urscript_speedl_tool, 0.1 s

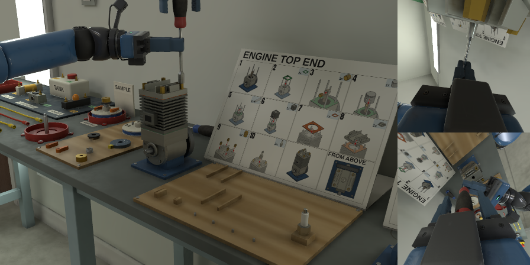R -41 45 1017, 1 100 3, -92 2 -40, 65. L -46 128 1015, 100 0 -6, 6 0 100, 6. Base. Camera 415, 0 31 95, 100 0 0

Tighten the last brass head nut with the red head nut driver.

speedl(in_tool([-0.052, -0.012, -0.026, -0.04, 0.00, -2.11]), a=5) # right
rq_move(79) # right
speedl(in_tool([-0.035, 0.040, -0.036, -0.20, 0.13, 0.00]), a=5) # left
rq_move(255) # left
set_base([0.000, 0.000, 0.00])
